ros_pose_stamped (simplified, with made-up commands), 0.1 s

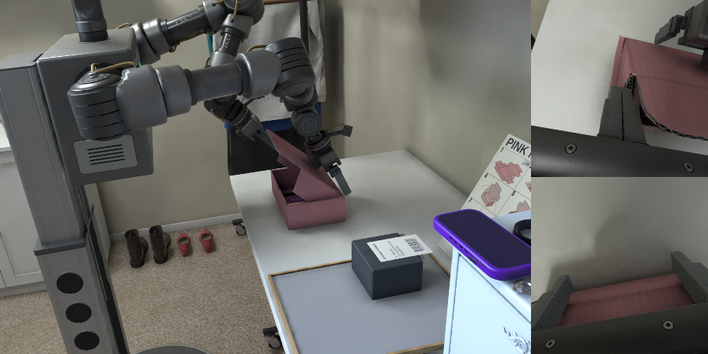R 618 6 893, 42 -2 -91, -5 -100 0, 110. L 469 144 977, 68 -5 -73, -7 -100 0, 0. Base. Camera 187 -1186 1491, 17 90 -41, 97 -22 -8
right_pose: {position: {x: 0.6176, y: 0.0062, z: 0.8926}, orientation: {x: 0.977, y: -0.023, z: 0.213, w: 0.004}}
right_gripper: {position: 0.1100}
left_pose: {position: {x: 0.4691, y: 0.1441, z: 0.9768}, orientation: {x: 0.930, y: -0.032, z: 0.367, w: 0.014}}
left_gripper: {position: 0.0000}
base: {forward: 0.0000, left: 0.0000, turn_left: 0.000}

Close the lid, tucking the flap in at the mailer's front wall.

right_pose: {position: {x: 0.6183, y: 0.0081, z: 0.8908}, orientation: {x: 0.976, y: -0.022, z: 0.217, w: 0.006}}
left_pose: {position: {x: 0.4693, y: 0.1640, z: 0.9816}, orientation: {x: 0.947, y: -0.029, z: 0.317, w: 0.052}}
base: {forward: 0.0000, left: 0.0000, turn_left: -0.001}
